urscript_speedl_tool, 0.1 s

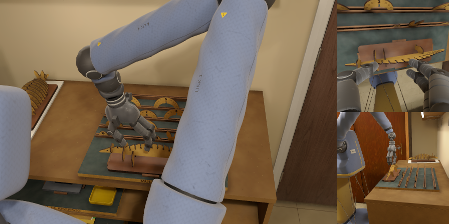R -143 775 756, 21 98 -2, 93 -20 -30, 76, tips 0 -50 176, 15 50 178, -15 48 178. Base. Camera 905, -2 65 76, 100 4 0

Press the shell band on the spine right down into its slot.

speedl(in_tool([-0.005, 0.006, 0.011, -0.05, 0.01, 0.00]), a=5)
rq_move(132)
set_thumb([0.000, 0.000, 0.000])
set_index([0.000, 0.000, 0.000])
set_middle([0.000, 0.000, 0.000])
set_base([0.000, 0.000, 0.00])
